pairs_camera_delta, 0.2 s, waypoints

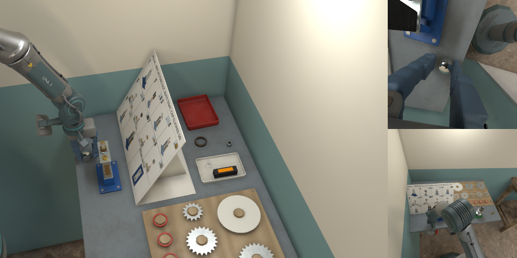R -373 88 1422, -4 68 73, -96 17 -21, 36. Base. Camera 1145, 4 -68 -73

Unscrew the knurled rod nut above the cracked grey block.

position x=-1 y=-2 z=-3
